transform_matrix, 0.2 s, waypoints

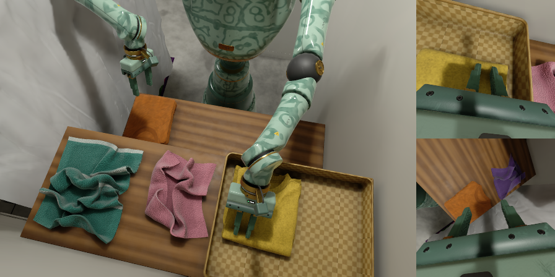R 403 -227 380, 37 8 -93, 91 -24 34, 61. L 768 213 446, 72 3 -69, 4 -100 0, 20. Base. Camera 833 162 1202, -35 -13 -93, -29 96 -3
right matrix: 0.193 0.908 0.371 0.403 0.969 -0.237 0.076 -0.227 0.157 0.345 -0.925 0.380; gripper: 0.061
left matrix: 0.692 0.038 0.721 0.768 0.024 -0.999 0.030 0.213 0.722 -0.004 -0.692 0.446; gripper: 0.020
base: 0.000 0.000 0.000

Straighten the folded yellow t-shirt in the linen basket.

left matrix: 0.692 0.038 0.721 0.770 0.024 -0.999 0.029 0.214 0.722 -0.003 -0.692 0.439
